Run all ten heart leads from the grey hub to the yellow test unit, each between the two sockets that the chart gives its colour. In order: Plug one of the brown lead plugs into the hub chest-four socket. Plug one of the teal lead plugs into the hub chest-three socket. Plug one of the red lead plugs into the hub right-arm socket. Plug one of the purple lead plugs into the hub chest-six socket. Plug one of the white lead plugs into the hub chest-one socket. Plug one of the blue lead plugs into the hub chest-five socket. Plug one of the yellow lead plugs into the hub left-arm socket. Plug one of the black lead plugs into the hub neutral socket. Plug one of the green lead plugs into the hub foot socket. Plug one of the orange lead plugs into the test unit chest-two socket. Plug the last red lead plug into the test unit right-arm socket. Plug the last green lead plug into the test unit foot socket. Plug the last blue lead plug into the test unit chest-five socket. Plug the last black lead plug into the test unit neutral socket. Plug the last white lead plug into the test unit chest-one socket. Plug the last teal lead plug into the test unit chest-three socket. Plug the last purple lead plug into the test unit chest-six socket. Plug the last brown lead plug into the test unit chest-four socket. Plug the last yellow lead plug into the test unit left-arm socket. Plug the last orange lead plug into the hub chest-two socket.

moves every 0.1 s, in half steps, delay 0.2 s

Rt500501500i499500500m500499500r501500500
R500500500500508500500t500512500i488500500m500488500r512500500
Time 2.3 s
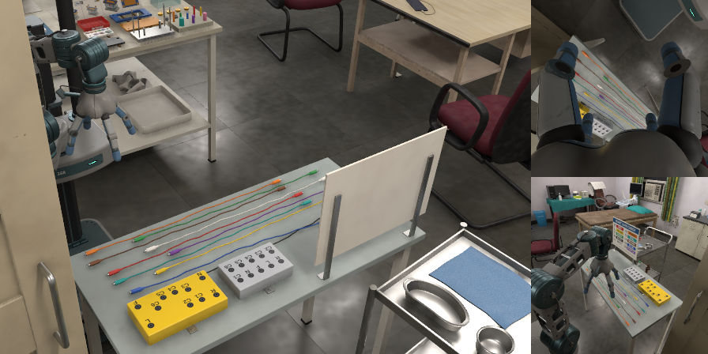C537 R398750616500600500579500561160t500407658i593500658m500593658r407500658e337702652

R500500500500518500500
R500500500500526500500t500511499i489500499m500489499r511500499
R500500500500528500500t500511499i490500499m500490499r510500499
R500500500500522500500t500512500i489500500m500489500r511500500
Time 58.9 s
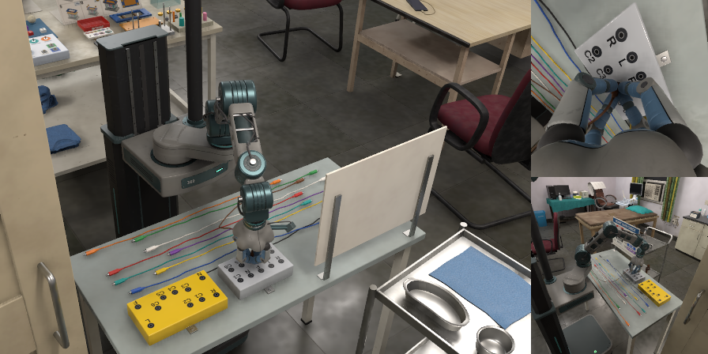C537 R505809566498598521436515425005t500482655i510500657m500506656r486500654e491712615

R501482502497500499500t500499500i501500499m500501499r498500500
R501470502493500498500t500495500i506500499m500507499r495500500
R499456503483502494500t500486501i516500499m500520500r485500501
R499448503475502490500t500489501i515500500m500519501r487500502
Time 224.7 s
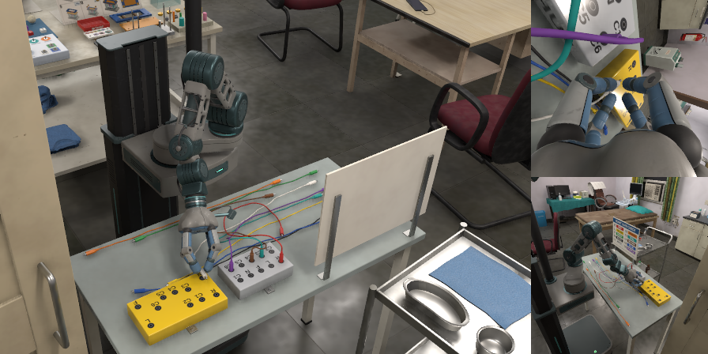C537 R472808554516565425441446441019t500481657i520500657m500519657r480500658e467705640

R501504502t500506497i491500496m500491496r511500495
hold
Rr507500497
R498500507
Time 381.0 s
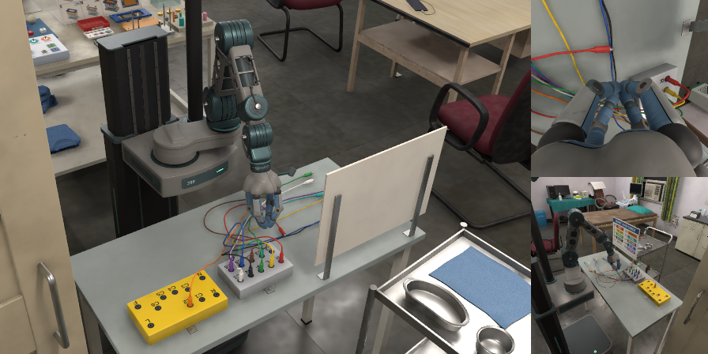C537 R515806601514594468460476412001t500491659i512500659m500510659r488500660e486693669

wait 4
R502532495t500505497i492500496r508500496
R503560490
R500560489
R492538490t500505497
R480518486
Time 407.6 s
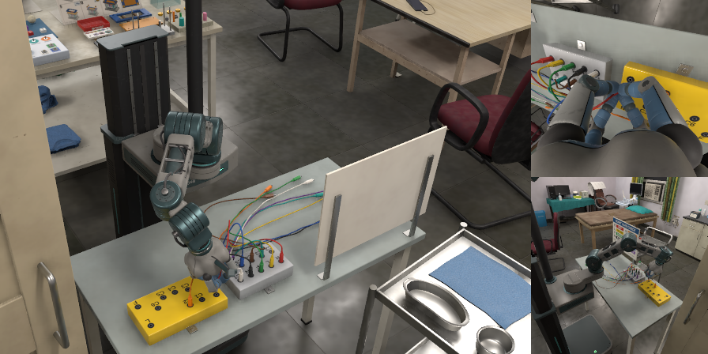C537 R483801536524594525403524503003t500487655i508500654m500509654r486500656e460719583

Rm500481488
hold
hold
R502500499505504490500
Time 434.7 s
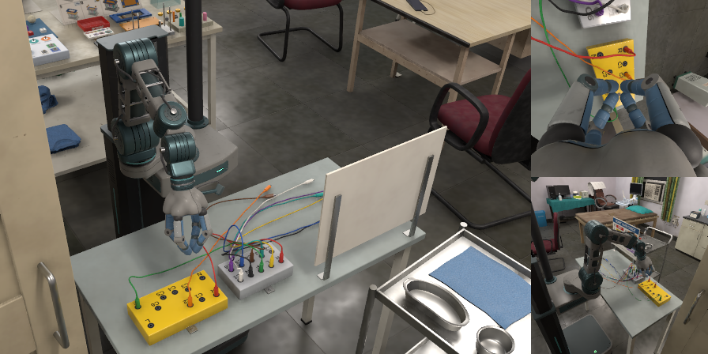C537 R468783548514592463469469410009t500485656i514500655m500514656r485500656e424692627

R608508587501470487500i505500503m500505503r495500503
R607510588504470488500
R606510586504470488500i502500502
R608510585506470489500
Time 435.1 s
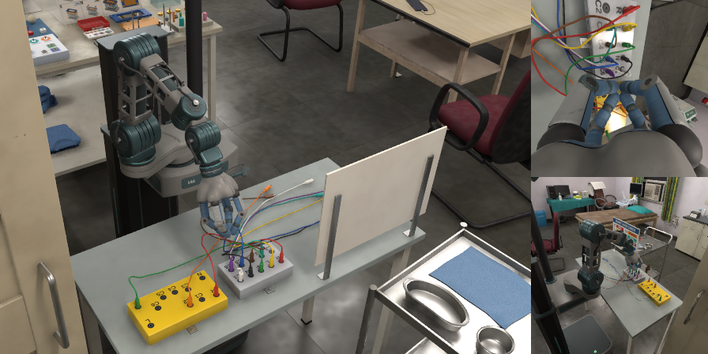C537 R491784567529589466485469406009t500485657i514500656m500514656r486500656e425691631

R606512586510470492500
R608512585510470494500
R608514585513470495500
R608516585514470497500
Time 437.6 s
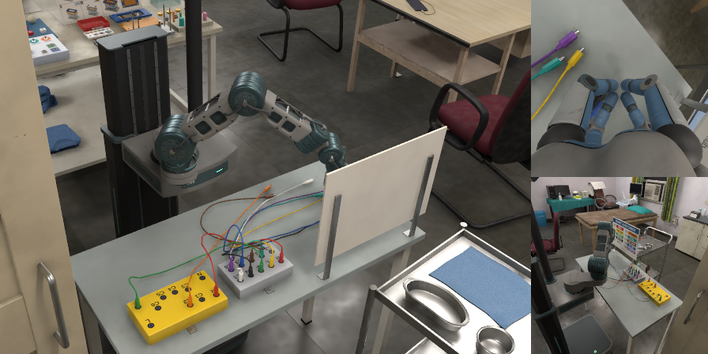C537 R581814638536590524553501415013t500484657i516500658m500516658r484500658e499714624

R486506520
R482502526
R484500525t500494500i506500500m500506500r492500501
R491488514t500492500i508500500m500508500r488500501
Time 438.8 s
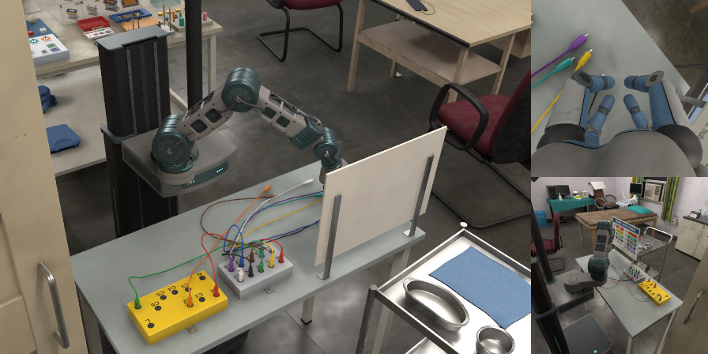C537 R578809639537590524553501415029t500476657i524500658m500524658r475500658e494711624

R499486498499492492500
R496474495498482484500
R486466486496474474500
R481468477494468468500
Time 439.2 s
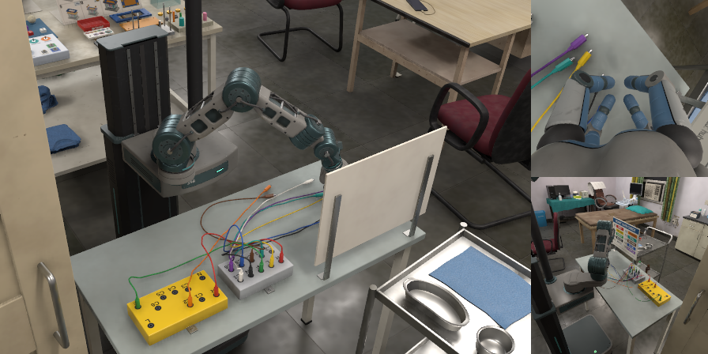C537 R578808639538589524555499416029t500476657i524500658m500524658r476500657e493710624

R477476473493466466500
R473484468492466467500
R470494467491466465500
R469500465489466466500
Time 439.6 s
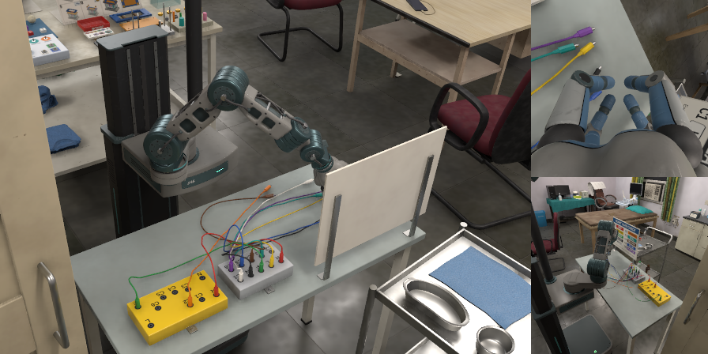C537 R575802635550581530569482430029t500476657i524500658m500524658r476500657e484708620

R468508461487468466500
R468514461486470469500
R474522467488476475500
R482524477492484484500e490532474
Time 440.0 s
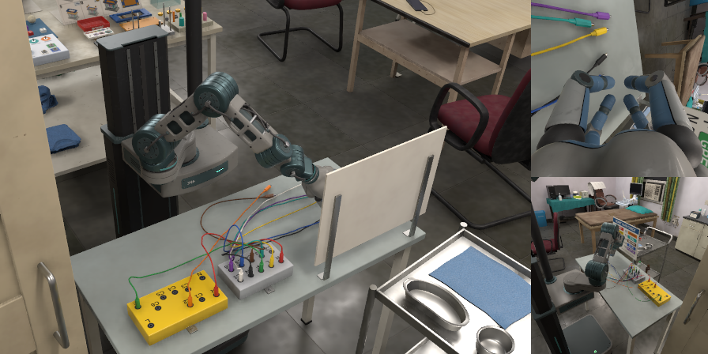C537 R569801628561570537577459451029t500476657i524500658m500524658r476500657e477710613

R492518490497492493500e495518487
R495508498499498496500e499506496
R499504498e498500501
Re496498501
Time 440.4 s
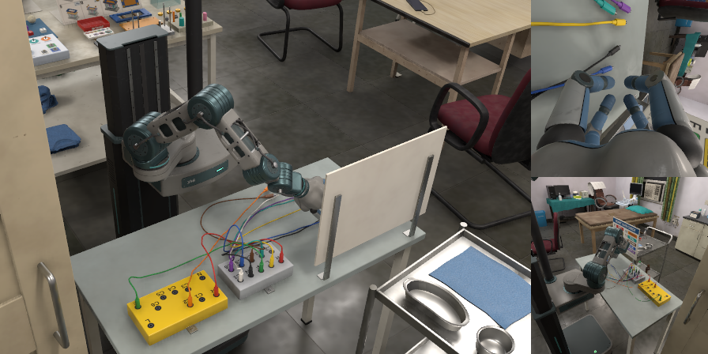C537 R564805623565565540576446464029t500476657i524500658m500524658r476500657e474715607

hold
hold
hold
hold
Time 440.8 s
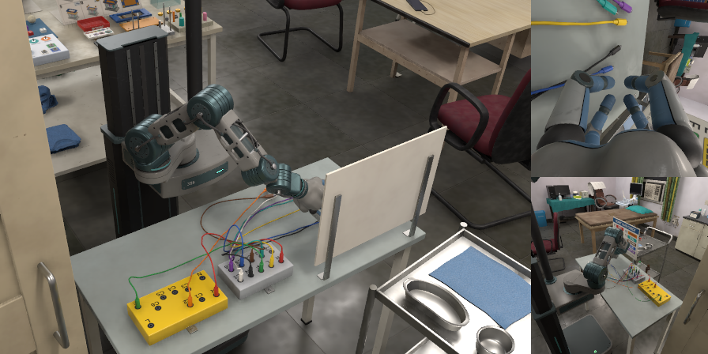C537 R564805623565564540576445464029t500476657i524500658m500524658r476500657e474715607

R509508512
R518518525501498502500
R525532537
R528540539
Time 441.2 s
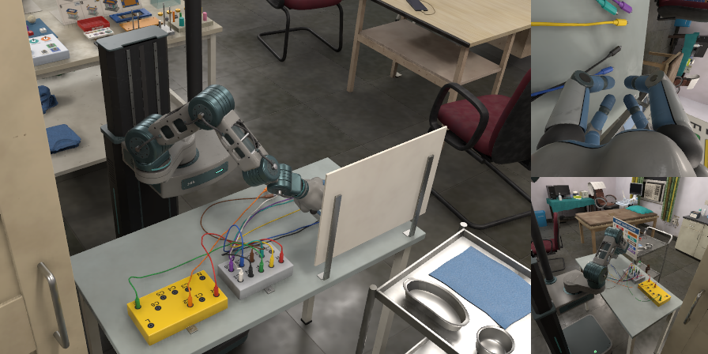C537 R565807624565564540576446464029t500476657i524500658m500524658r476500657e475715608

R520542529
R510536515499500498500
R504526505
R501520502
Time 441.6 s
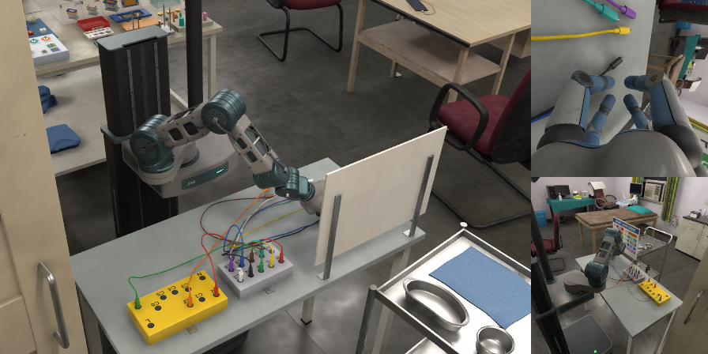C537 R570815631564565541577446464029t500476657i524500658m500524658r476500657e483719610

R500512500
Rt500504500i494500500m500495500r505500500
R499508498
R500508500t500504501i494500500m500495500
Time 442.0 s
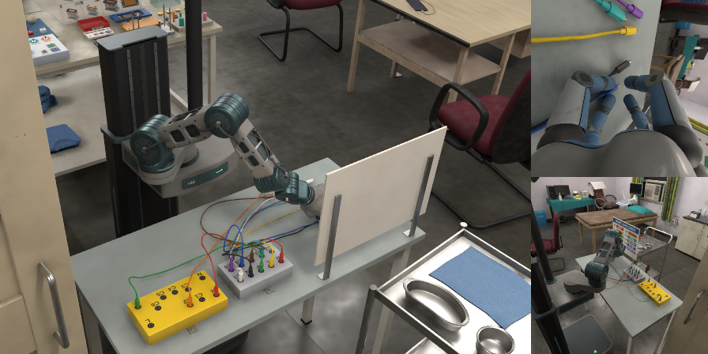C537 R571818631565564541576446464027t500477657i524500658m500524658r477500657e485722609

R500506500t500499500i498500499r499500500
R500508500t500502499i494500497m500495497r504500498
Rt500502499m500495498r505500499
hold
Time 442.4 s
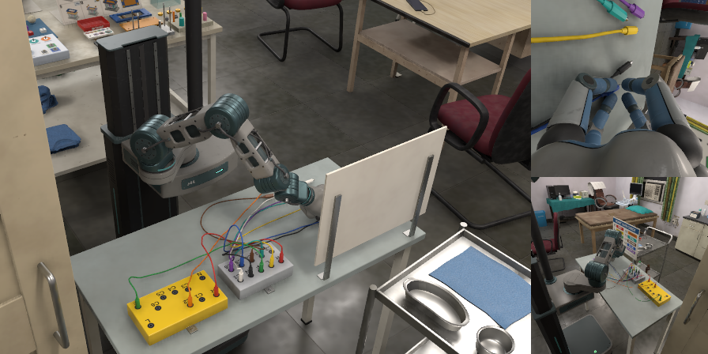C537 R571818631565564541576446464018t500481657i518500657m500518658r481500657e485722609

Rr504500499
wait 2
R498504501
R498498501
R500490500
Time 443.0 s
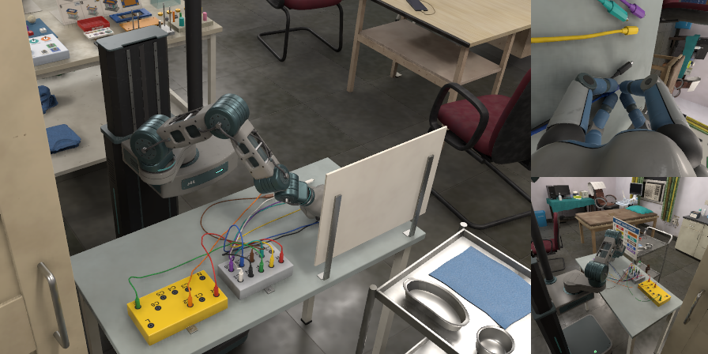C537 R571818631565564541576446464012t500482656i513500655m500514656r483500657e485723609

R500482500
R499470498
R499466498
R500476500
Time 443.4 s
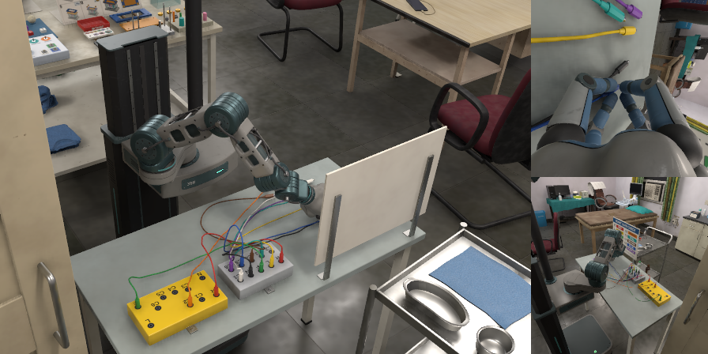C537 R571817631565564541576446464013t500482657i513500655m500514656r482500657e484721610

hold
R500498500
hold
hold
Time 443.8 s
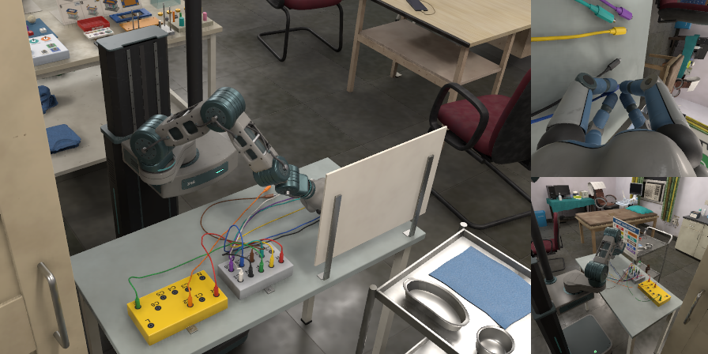C537 R570812631565564540576446464013t500482657i513500655m500514656r482500657e482718610

hold
hold
R491486493500508504500
R480472482499518509500
R471468475500530517500
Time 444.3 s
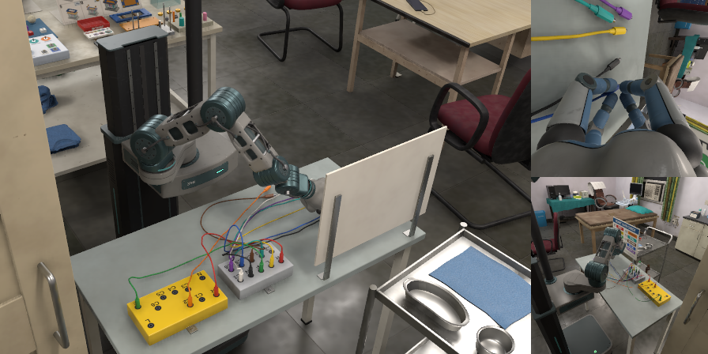C537 R570812631565564541576446464013t500482657i513500655m500514656r482500657e482718610

R468476472502540523500t500503499i499500500m500499499
R468482474501546525500i498500500m500498499r506500498
R471486475501548525500t500504498i497500499m500497498r507500497
R472488477500550523500t500505498i496500498m500496498r508500496
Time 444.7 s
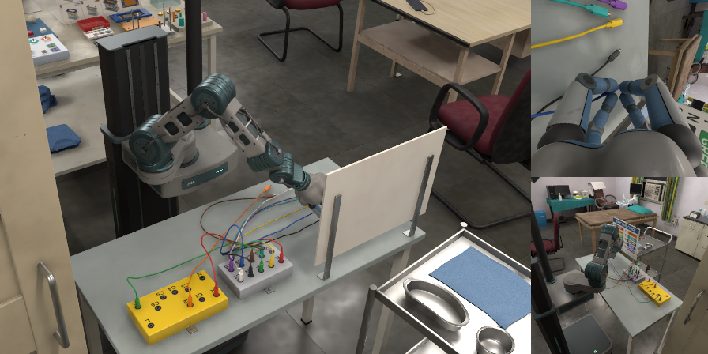C537 R565806626564571528573454449013t500482657i513500655m500514655r482500657e475709615

R472490477500552522500i496500498m500496498r508500496
R472490477498552518500t500506498i495500498m500495498r509500496
R474492478499552515500
R476494477499554513500e488494530
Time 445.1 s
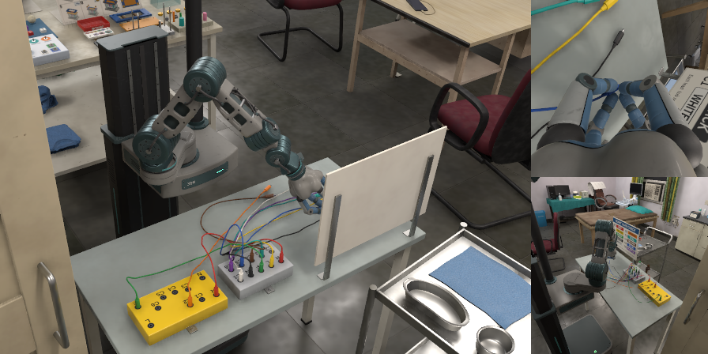C537 R559804620558581507557466425010t500482657i511500654m500512654r483500657e469702623

R474494478496554512500t500505497r509500495e496496529
R472492478495554510500
R477496479495554508500
R477498479494556507500
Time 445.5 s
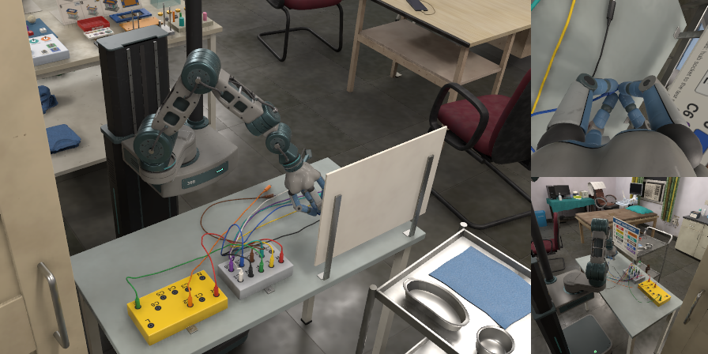C537 R553803615549586486528469409009t500483657i510500655m500511654r483500657e467699628

R475496480493554503500
R477496479490554502500
R477498479487554501500
R475498480487554499500
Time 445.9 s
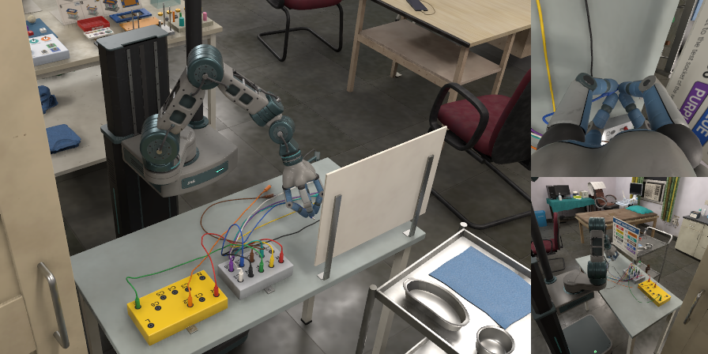C537 R547802610536587467493467406009t500483656i510500655m500511654r483500656e469699633

R474498478486554497500
R474500476485552495500
R474500476483552494500
R474500476481550495500
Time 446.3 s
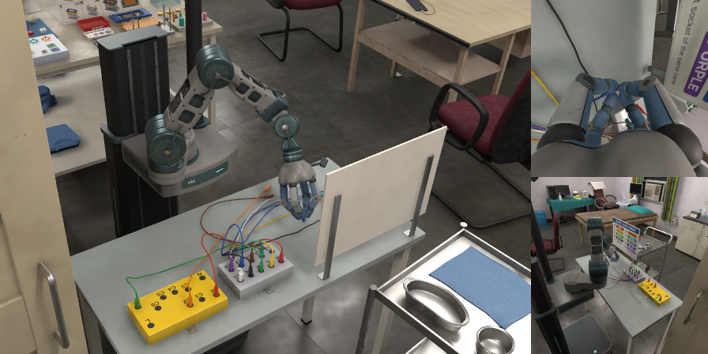C537 R541801604521583449458460418009t500483656i510500655m500511654r483500656e476701638

R471502475478550493500
R470502471477550492500
R464504467476548492500
R449508456480540499500e529534502
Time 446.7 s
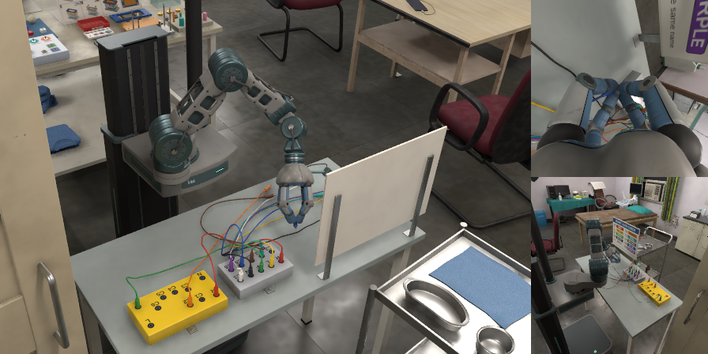C537 R535801599503575434431454445009t500483656i510500655m500511654r483500656e485706642

R437514447488530507500
R440524457495518508500i497500499m500497499r508500497
R458534473499508509500t500503499i500500501m500500501r505500498
R479530489t500502500i501500501m500501501r504500499
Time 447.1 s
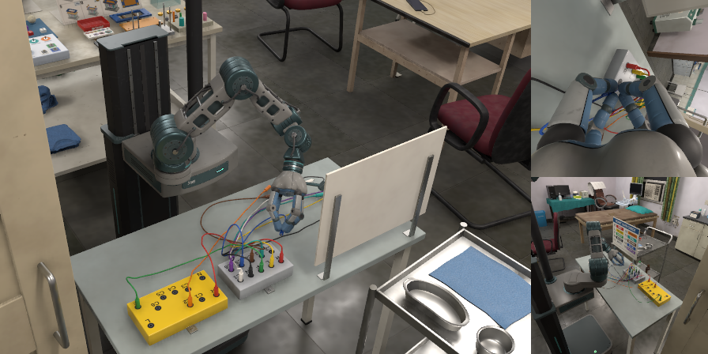C537 R524802590483566427418449474009t500483656i510500655m500511654r483500656e491712642

R492520497
hold
hold
R500500500
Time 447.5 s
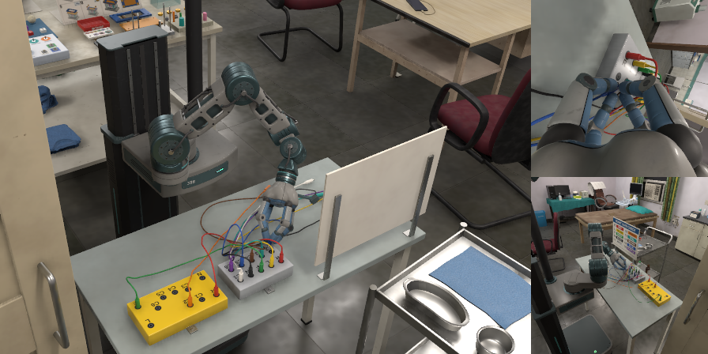C537 R518808586478565427419446477012t500482657i512500656m500513656r483500657e493715641

hold
hold
Ri501500500m500501500r504500498
Rt500500499i505500500m500504500r500500499
Rt500496500i509500501m500508501r496500500
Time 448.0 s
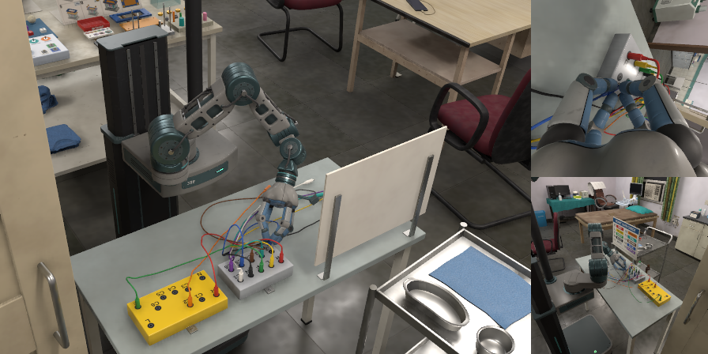C537 R519808586478565427419446477012t500482657i512500656m500513656r483500657e493715641

Rt500496500i509500501m500509501r495500500
Rt500496500i507500501m500507501r495500500
hold
R501504502m500501501
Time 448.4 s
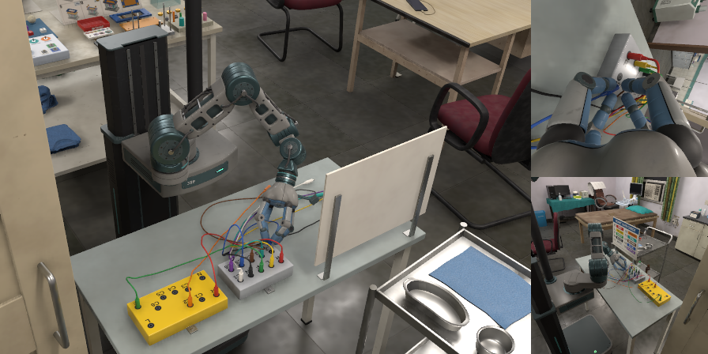C537 R518808586478565427419446477021t500479657i519500657m500519657r480500657e493715641

R502512506r500500501
R503516507t500504500i496500500m500496500r504500500
R504514509m500495500r505500500
R503510507t500504500i496500500m500495500r505500500
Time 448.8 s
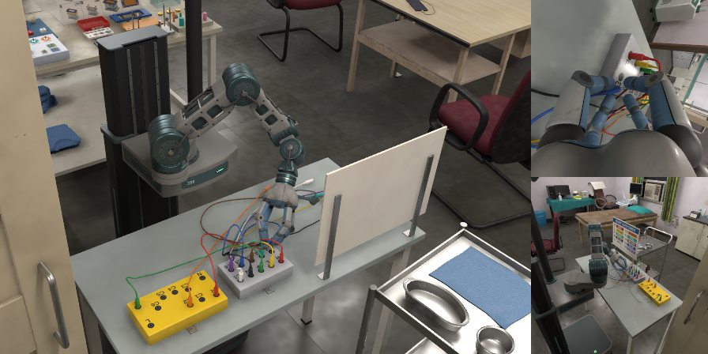C537 R519809587478565427419446477027t500477657i523500657m500523658r476500657e493716641

Rt500504500i496500500m500495500r505500500
Rt500504500i496500500m500495500r505500500
Rt500504500i496500500m500495500r501500500
R501500502i495500500m500495500r500500499
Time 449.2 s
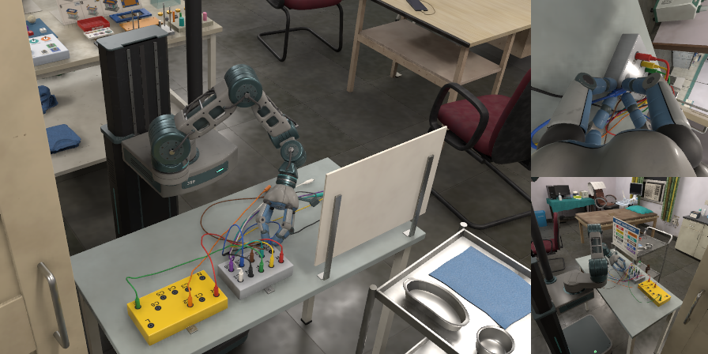C537 R519811588478565427419446477017t500481657i518500657m500517658r482500658e494717642

R502498506t500499500i495500500m500499499
R503492507t500502499i497500499m500495498r506500498
R501486508t500506497i493500496m500490495r511500496
R500476506t500508496i491500494m500488494r512500495
